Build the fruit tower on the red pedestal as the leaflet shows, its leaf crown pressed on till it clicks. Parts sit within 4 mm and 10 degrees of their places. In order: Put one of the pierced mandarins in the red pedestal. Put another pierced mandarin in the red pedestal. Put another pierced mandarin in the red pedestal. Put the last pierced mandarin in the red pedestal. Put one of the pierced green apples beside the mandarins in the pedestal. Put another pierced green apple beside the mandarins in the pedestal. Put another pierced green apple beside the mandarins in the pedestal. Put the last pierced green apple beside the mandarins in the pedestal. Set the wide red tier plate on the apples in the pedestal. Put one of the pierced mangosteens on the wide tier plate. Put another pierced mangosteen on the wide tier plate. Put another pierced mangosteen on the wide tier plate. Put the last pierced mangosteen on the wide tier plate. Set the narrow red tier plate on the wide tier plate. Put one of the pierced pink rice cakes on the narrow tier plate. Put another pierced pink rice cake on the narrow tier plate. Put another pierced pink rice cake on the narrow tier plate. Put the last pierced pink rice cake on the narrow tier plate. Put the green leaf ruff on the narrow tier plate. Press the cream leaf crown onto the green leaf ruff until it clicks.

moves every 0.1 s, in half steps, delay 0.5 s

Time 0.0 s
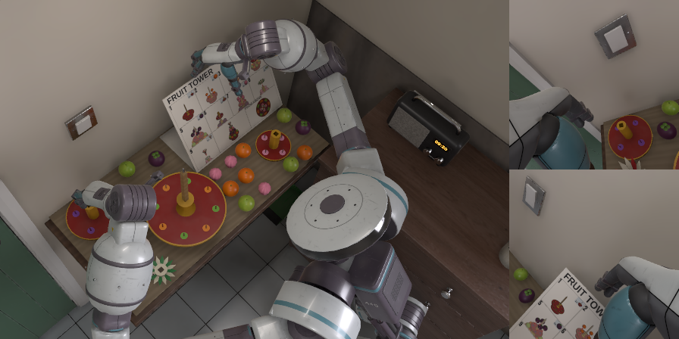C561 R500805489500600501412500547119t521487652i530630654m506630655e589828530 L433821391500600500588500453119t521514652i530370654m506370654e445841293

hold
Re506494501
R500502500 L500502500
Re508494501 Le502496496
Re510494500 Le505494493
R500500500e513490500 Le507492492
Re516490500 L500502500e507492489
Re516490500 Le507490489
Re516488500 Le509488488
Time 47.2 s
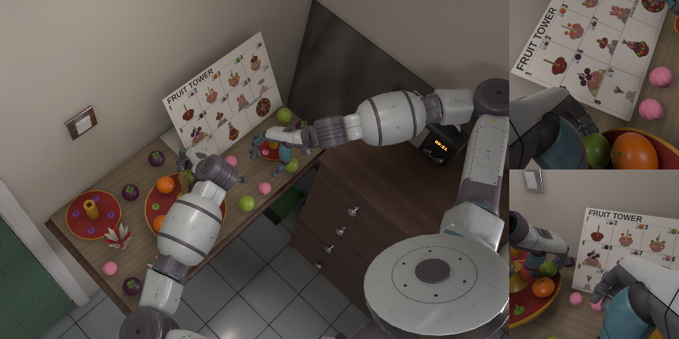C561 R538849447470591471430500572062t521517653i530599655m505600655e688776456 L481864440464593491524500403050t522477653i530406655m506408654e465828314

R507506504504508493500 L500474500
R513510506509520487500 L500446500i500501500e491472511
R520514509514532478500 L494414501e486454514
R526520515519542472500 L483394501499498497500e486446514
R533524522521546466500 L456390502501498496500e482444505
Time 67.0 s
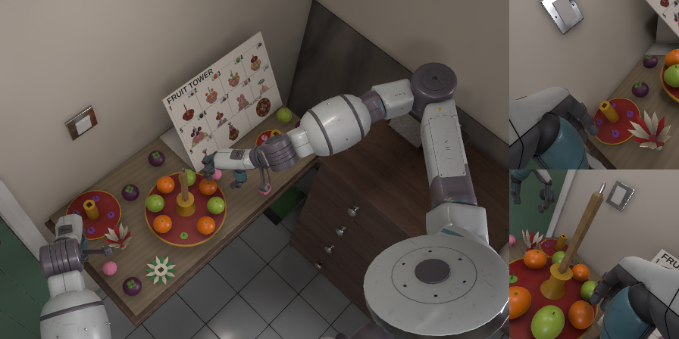C561 R508851439485599499411487544057t521520653i530597655m506597654e648773465 L411850379500600500533500406056t522480653i530404655m505404654e455816249

R566520609491556506500e543518493
R568520606493556507500e539516492
R572522601494558508500e539516492
R576524599494558508500e539518492
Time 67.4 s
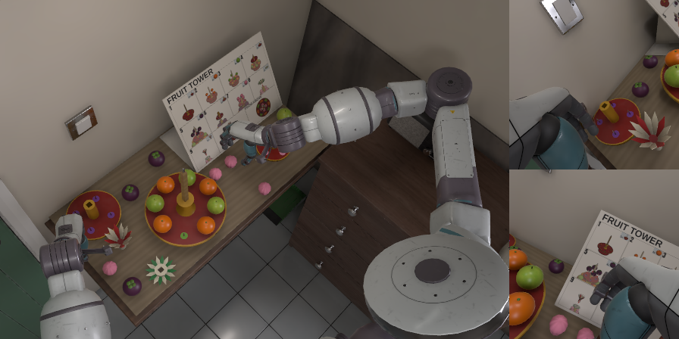C561 R519854463482598496437491577056t521520653i530597655m506596654e659777464 L411850379500600500533500406056t522480653i530404655m505404654e455816249

R580526597494558508500e534518492
R583526592496558509500e532514492
R581526583498556511500e527514492
R580530575499554509500e524518492
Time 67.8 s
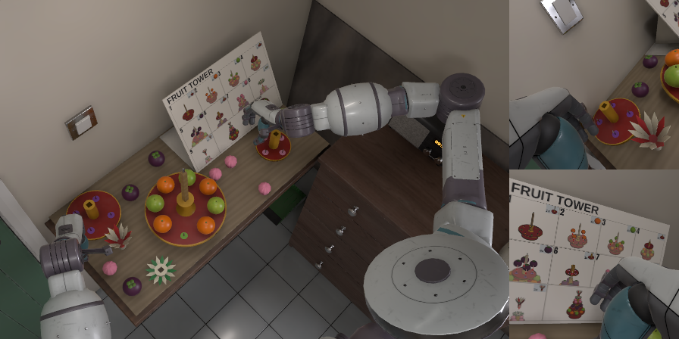C561 R533858486475597498475495597056t521520653i530597655m506596654e669781462 L411850379500600500533500406056t522480653i530404655m505404654e455816249

R565524561502544508500e516514494
R548528540501530506500e509512497
R524516521501516503500e503504499
R507506507
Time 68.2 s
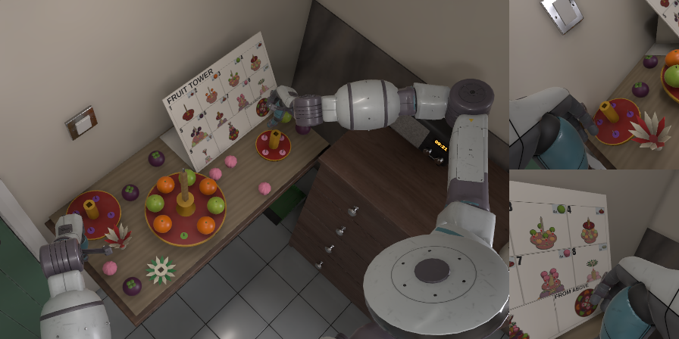C561 R550863506468594506516499599056t521520653i530597655m506596654e676784460 L411850379500600500533500406056t522480653i530404655m505404654e455817249

hold
hold
R498520496t500499500m500501500
R498540496t500496500i500503500m500504500
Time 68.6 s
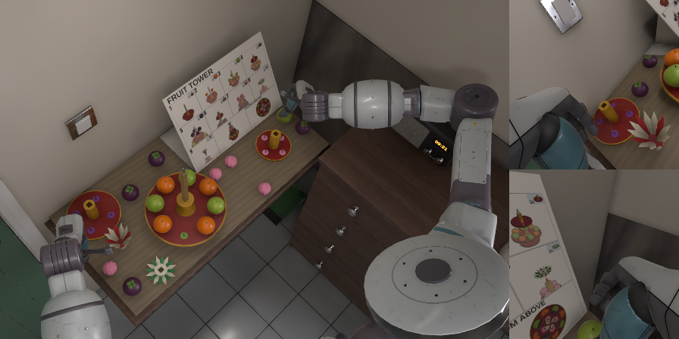C561 R561867516465593514538501592056t521520653i530597655m506596654e679786459 L411850379500600500533500406056t522480653i530404655m505404654e455816249

R497552498
R497550501
R498542499
R501530498
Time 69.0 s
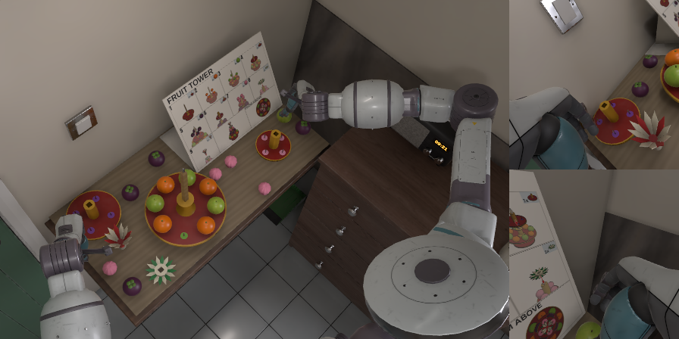C561 R561868516465593514539500592056t521520653i530597655m506596654e679786460 L411850379500600500533500406056t522480653i530404655m505404654e455816249

R500514500
hold
hold
hold
